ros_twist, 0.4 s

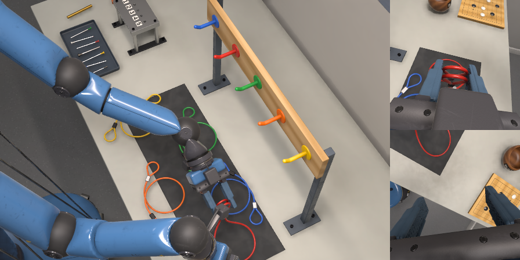R 572 -372 1063, 26 5 -97, 83 -53 19, 94. L 630 -196 946, 30 -76 -57, -93 -37 0, 40. Camera 472 -793 2348, 8 51 -85, 98 -18 -2

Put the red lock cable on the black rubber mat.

right_twist: {linear: {x: 0.000, y: 0.000, z: 0.000}, angular: {x: 0.00, y: 0.00, z: 0.00}}
right_gripper: {position: 0.094}
left_twist: {linear: {x: -0.045, y: 0.130, z: -0.161}, angular: {x: 0.13, y: 0.04, z: -0.01}}
left_gripper: {position: 0.038}
